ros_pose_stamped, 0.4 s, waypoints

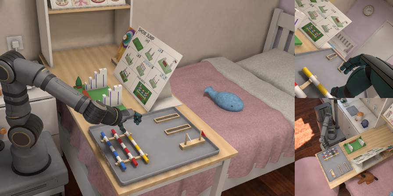R 403 -158 94, 33 15 -93, 93 11 35, 44, tips 12 11 104, 20 67 106, 5 68 105. Base. Camera -56 -993 796, 46 73 -52, 87 -49 7
pose: {position: {x: 0.4031, y: -0.1576, z: 0.0945}, orientation: {x: 0.647, y: 0.740, z: 0.168, w: 0.077}}
gripper: {position: 0.0437}
thumb: {thumb_x: 0.0124, thumb_y: 0.0111, thumb_z: 0.1045}
index: {index_x: 0.0199, index_y: 0.0673, index_z: 0.1056}
middle: {middle_x: 0.0054, middle_y: 0.0676, middle_z: 0.1051}
base: {forward: 0.0000, left: 0.0000, turn_left: 0.000}

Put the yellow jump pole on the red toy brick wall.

pose: {position: {x: 0.4019, y: -0.1831, z: 0.0773}, orientation: {x: 0.700, y: 0.697, z: 0.147, w: 0.051}}
gripper: {position: 0.0444}
thumb: {thumb_x: 0.0125, thumb_y: 0.0110, thumb_z: 0.1045}
index: {index_x: 0.0199, index_y: 0.0674, index_z: 0.1056}
middle: {middle_x: 0.0054, middle_y: 0.0677, middle_z: 0.1050}
base: {forward: 0.0001, left: -0.0001, turn_left: 0.000}
